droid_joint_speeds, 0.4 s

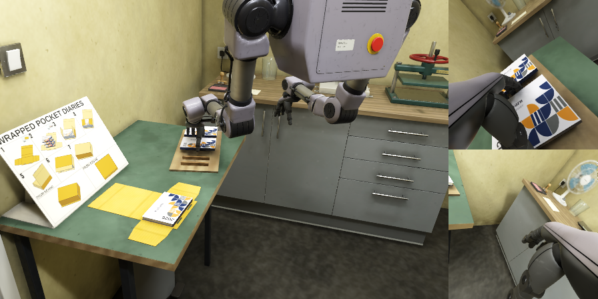R joints 15 -3 82 -4 -60 1, 573 -246 946, 0 0 -100, 100 0 0, 96, tips 15 -12 123, 26 105 124, 5 106 125, -16 106 122, -40 102 103. L joints 16 -7 72 9 -53 -26, 561 174 882, 0 1 -100, -92 39 0, 96, tips 15 16 120, 27 -111 121, 5 -113 121, -17 -111 119, -41 -107 100. Torso joints 635. Base. Camera -738 595 1518, 83 -34 -44, -37 -93 3

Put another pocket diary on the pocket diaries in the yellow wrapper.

[0.00, 0.00, 0.00, 0.00, 0.00, 0.00, 0.00, 0.000, 0.000, 0.000, 0.000, 0.000, 0.000, 0.000, 0.000, 0.000, 0.000, 0.000, 0.000, 0.000, 0.000, 0.000, 0.00, 0.00, 0.00, 0.00, 0.00, 0.00, 0.07, 0.000, -0.015, 0.009, -0.002, 0.017, 0.009, 0.000, 0.017, 0.005, 0.002, 0.019, 0.004, 0.003, 0.014, 0.008, 0.000, 0.000, 0.000, 0.000]
